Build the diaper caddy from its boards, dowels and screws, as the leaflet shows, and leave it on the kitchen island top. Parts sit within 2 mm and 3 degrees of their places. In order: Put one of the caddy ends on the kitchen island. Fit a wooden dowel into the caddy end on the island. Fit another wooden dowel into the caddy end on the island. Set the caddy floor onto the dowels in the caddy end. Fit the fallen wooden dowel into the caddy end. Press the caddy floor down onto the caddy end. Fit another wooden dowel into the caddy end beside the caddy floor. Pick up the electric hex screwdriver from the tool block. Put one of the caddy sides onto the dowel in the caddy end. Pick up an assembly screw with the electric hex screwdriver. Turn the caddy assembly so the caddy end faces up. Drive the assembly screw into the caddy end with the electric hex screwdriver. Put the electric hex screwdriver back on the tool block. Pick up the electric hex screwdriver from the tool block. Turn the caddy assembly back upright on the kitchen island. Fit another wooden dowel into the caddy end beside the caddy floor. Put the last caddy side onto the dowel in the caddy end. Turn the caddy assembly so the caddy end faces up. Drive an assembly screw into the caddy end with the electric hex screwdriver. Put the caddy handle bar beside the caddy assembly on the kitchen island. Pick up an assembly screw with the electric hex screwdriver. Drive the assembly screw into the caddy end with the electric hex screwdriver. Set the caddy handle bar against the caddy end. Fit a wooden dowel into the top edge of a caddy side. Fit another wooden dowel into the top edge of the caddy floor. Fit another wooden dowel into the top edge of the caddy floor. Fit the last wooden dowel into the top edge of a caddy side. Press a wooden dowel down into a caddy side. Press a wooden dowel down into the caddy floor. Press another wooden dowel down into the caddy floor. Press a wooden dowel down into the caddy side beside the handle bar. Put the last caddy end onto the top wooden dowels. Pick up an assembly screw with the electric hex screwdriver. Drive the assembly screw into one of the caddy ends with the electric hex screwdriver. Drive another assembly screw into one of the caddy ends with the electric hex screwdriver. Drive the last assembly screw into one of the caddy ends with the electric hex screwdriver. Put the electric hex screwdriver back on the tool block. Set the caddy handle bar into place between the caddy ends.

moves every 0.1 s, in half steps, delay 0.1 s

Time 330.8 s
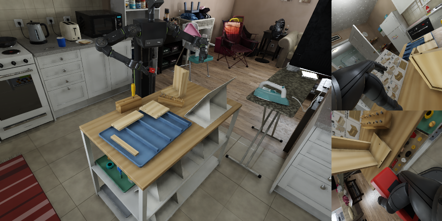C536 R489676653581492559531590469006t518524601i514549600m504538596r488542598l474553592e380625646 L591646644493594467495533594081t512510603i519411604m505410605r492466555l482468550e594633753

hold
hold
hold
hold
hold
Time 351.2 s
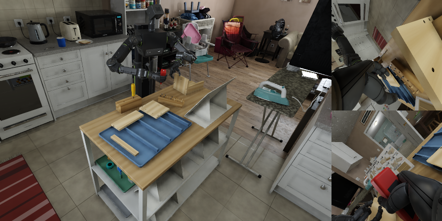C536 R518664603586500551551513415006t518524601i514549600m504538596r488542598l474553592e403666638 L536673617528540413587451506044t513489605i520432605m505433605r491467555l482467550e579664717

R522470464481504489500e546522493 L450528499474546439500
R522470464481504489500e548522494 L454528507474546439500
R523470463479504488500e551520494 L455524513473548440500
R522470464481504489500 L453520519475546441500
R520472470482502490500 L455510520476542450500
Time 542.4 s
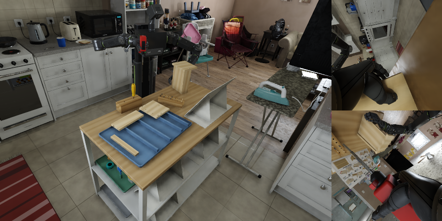C536 R475612599558505419580510559031t513497605i521544600m504538600r488540599l476548590e370630654 L536705648487550414599500485043t513488605i518433605m503432605r489432602l477430592e595650740

Lt499499500
hold
Lt499499499
hold
Lt499500499
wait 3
L501490516t500499500
L504480532
L507468553
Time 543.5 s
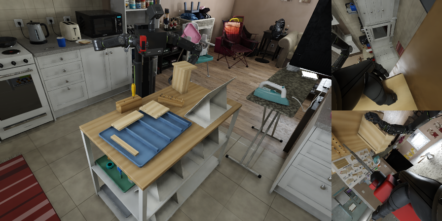C536 R475612599558505419580510559031t513497605i521544600m504538600r488540599l476548590e370630654 L536704650487550414599500485044t512488604i518433605m503432605r489432602l477430592e595649742

L511462566t501500500
L509464560
L507472549
L504482529t500501500
hold
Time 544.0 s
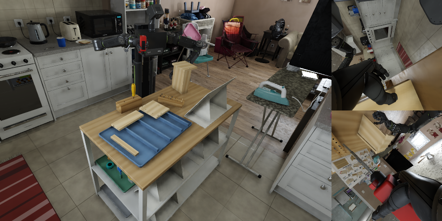C536 R475612599558504419580510559031t513497605i521544600m504538600r488540599l476548590e370630654 L538698661487550414599500485044t513489604i518433605m503432605r489432602l477430592e598643753

hold
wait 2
R499496504 Lt500502501i500497501m500499500r500501500
Lt500509501i501490501m500493500r500513496l500506500
Lt500516500i502483500m501486501r501527483l503524494
Lt500518499i502483499m502481500r502533463l505536477
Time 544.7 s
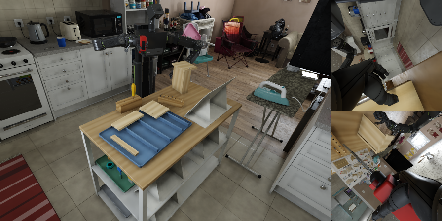C536 R475612599558505419580510559031t513497605i521544600m504538600r488540599l476548590e370630654 L538697661487550414599500485060t513497605i518423606m504426606r490445598l478438592e598643753

Lt500514498i502488498m502484499r502522459l504530463
Lm501491499l502515466
Ll500502480
Li500499500r500500496l501500495
L500498500501500503500t500498501i500505501m500503500l501499497
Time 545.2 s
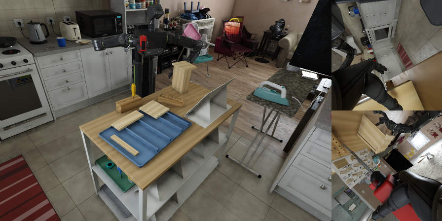C536 R475612599558505419580510559031t513497605i521544600m504538600r488540599l476548590e370630654 L538698661487550414599500485081t513510603i520411604m505411605r492467557l482468552e598643753

L502488494504494512500t500492501i500511501m500509500
L502474490506488526500t500489501i500512501m500512500
L510450500508480542500t500488501i500508499m500512500l500500499
L519430518508474555500i500508499m500512500
L527414545510480563500i500510499m500512500
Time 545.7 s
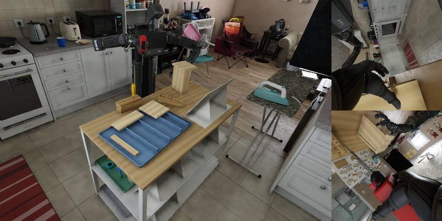C536 R475612599559505419580510559031t513497605i521544600m504538600r488540599l476548590e370630654 L539691660485552416598521496059t513497606i520425605m505425605r492467556l482467550e597646758

L533408569511490566500t500497498i500505500m500505500
L538404575507504568500t500493499i500505500m500505500
L544402567503514570500t500494500i500501500m500501500
L558404543498518574500t500490500i499508500m500508499r500500499l500500499
L571412517495518574500t500499500i500502500m500501500r500499500l501500500
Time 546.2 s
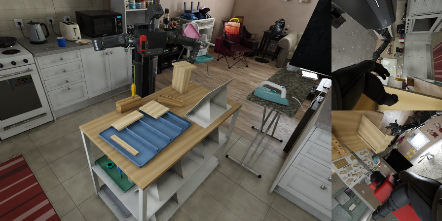C536 R475611599559504419580510559031t513497605i521544600m504538600r488540599l476548590e370630654 L547671674460544420576565497043t513490605i520434605m505434605r492467556l482467550e595643775

L586430484496512575500t500495500i500503500m500503500l501500500
L596448460500506578500t500500499i500498500m500498500l500500501e506532446
L598470439505500577500t500499500e505542430
L597488431509496575500e501546425
L584498442509494565500r500501500
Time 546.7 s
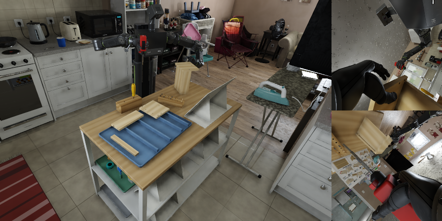C536 R475612599558505419580510559031t513497605i521544600m504538600r488540599l476548590e370630654 L566659665439516422530595497040t513487604i520435605m505435605r492466555l482467551e595649765

L572502462506494555500l500500499
L554500486503494541500
L540498501501496527500
L524498504500496514500
hold
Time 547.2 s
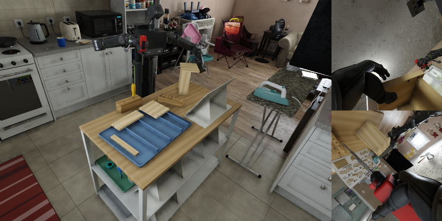C536 R475611599558505419580510559031t513497605i521544600m504538600r488540599l476548590e370630654 L577659661439501421501600500040t513487605i520435605m505435605r492467555l482467550e594654760

hold
hold
L498498503
hold
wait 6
L508498488500512500500
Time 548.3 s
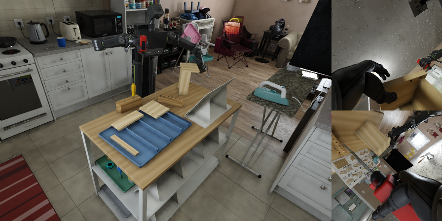C536 R475612599558505419580510559031t513497605i521544600m504538600r488540599l476548590e370630654 L578659661440500420500600500040t513487605i520435605m505435605r492467555l482467550e594654760

L517498473500524500500
L525496454500534500500e489528407
L524496448500536500500e466564401
L519498462500526500500e455580425
L511502484502512501500e464564461
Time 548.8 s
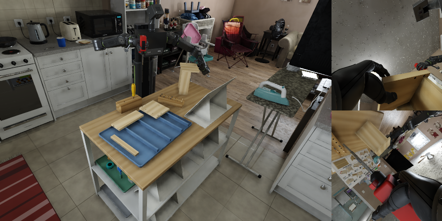C536 R475612599558505419580510559031t513497605i521544600m504538600r488540599l476548590e370630654 L581658653425500434501600499040t513487605i520435605m505435605r492467555l482467550e590662745

hold
hold
hold
hold
hold
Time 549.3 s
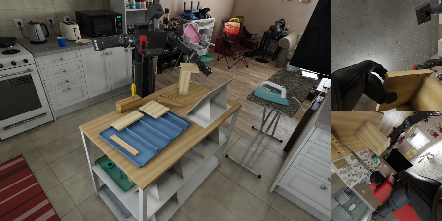C536 R475611599558505419580510559031t513497605i521544600m504538600r488540599l476548590e370630654 L582658652423500436500600500040t513487605i520435605m505435605r492467555l482467550e588666743

hold
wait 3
L500500493500496500500
L498500482500490500500
L498500467500484500500
L497500459499478502500
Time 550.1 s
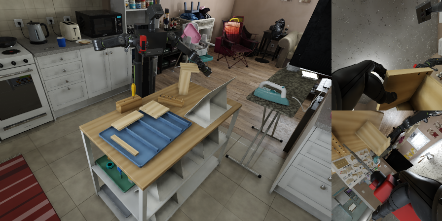C536 R475612599558505419580510559031t513497605i521544600m504538600r488540599l476548590e370630654 L582659650425500434500600500040t513487605i520435605m505435605r492467555l482467550e588667742

L496500453499476502500
L495500451500474500500
L496500456500476500500
L498498464500480500500
L497498476500486500500
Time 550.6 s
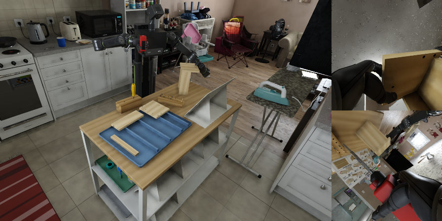C536 R475612599558505419580510559031t513497605i521544600m504538600r488540599l476548590e370630654 L582659639437500422500600500040t513487605i520435605m505435605r492467555l482467550e585669739

L499498484500490500500
hold
L499500497
L499498502
hold
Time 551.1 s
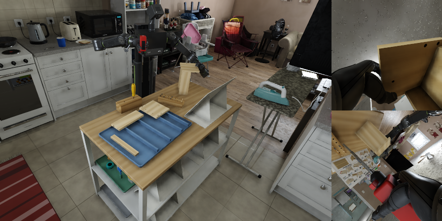C536 R475612599558505419580510559031t513497605i521544600m504538600r488540599l476548590e370630654 L582659636442500419500600500040t513487605i520435605m505435605r492467555l482467550e585670738

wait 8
Lt500497500i500502500m500502500
Lt500495500i500505500m500505500
Lt500495500
Lt500495500i500505500m500504500
Lt500495500i500505500m500504500
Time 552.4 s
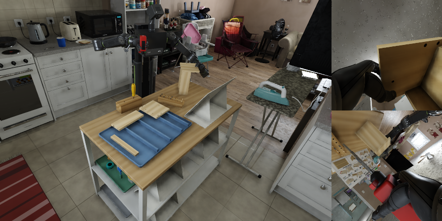C536 R475612599558505419580510559031t513497605i521544600m504538600r488540599l476548590e370630654 L582659636442500419500600500030t513482605i520440605m505439605r492467555l482467550e585670738

Lt500495500i500505500m500504500
Lt500495500i500505500m500504500
Lt500495500i500505500m500504500
Lt500495500i500505500m500504500
Lt500495500i500505500m500504500
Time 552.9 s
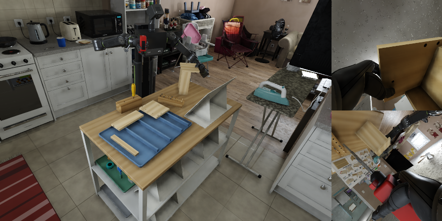C536 R475612599558505419580510559031t513497605i521544600m504538600r488540599l476548590e370630654 L582659636442500419500600500016t513475605i520447605m505445605r492467555l482467550e585670738

Lt500495500i500505500m500504500
Lt500495500i500500499m500504501
Lt500500499i500500499m500502500
Lt501483494i499510497m500507497r500499499
Lt504467482i497519493m499515491r500500498l501500498
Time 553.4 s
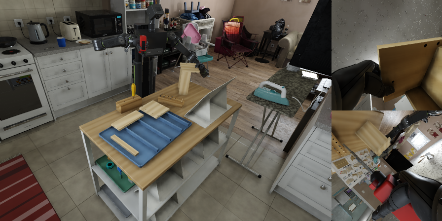C536 R475612599558505419580510559031t513497605i521544600m504538600r488540599l476548590e370630654 L582659636442500419500600500012t513472605i520448605m505448606r492467555l482467550e585670738

Lt507456470i495526488m498522486r500500497
L498498503
L486492503500500493500i495525487r500500498l501500498
L469486503500500486500r500500498
L444478500501500474500r500500498l500500498
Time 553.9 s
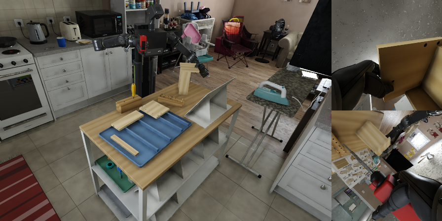C536 R475612599558505419580510559031t513497605i521544600m504538600r488540599l476548590e370630654 L580658636442502419503600500008t513470604i521449605m506449605r492467552l483467547e585670739

L425472499502500465500
L409472498502500458500t507459471r500500498l500500498
L405474497502500455500
L401480495502500455500
L401486495504500456500t507460472r500499498l500499499
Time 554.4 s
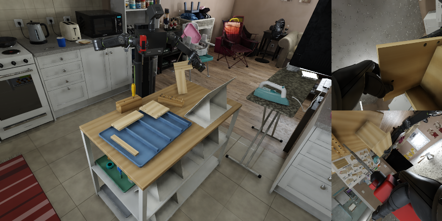C536 R475611599558504419580510559031t513497605i521544600m504538600r488540599l476548590e370630654 L562652636445518419530595501008t513469604i521448606m506448605r492467549l482467545e589665743

L400492494504500456500
L400498494504500456500
L400504494504500456500
L402508493504500456500
L404512494503498453500i494527486m497523486r500499499l500499499
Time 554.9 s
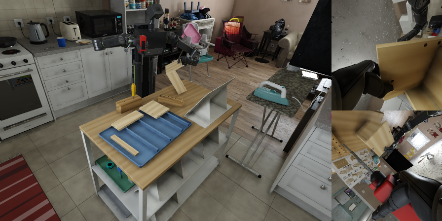C536 R475611599558504419580510559031t513497605i521544600m504538600r488540599l476548590e370630654 L540651634453536419559581502008t513469604i521448606m507448605r492466548l482466544e592658740

L413510496504498456500
L457498506504490466500
L512482518502478480500
L562476530502468490500m498522487r499499500
L585480539501462491500
